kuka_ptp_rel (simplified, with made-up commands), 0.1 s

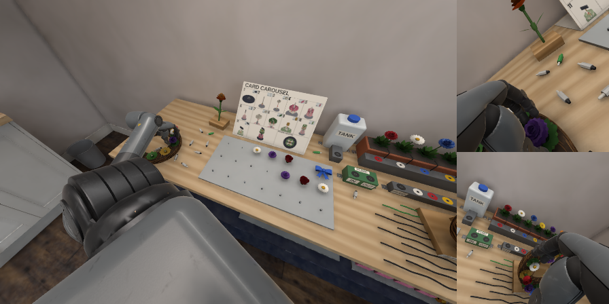R joints 30 79 2 127 74 -93 43, 520 -312 420, 0 0 -100, 100 0 0, 96, tips 17 -13 122, 29 106 123, 6 107 125, -18 107 121. L joints -27 35 42 100 54 -63 -14, 302 676 69, 1 -1 -100, -94 -35 0, 46, tips 16 -16 123, 26 -78 125, 6 -79 125, -13 -42 58. Torso joints 718. Base. Head 45 50. Camera 105 55 649, 46 46 -77, 71 -71 0

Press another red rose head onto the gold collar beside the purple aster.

L: PTP_REL {A1 -0.18, A2 0.26, A3 0.35, A4 0.52, A5 0.20, A6 -0.52, A7 0.36}
L: GRIP(47.0)
L: SET_ring({ring_x 0.1, ring_y 0.9, ring_z 2.2})
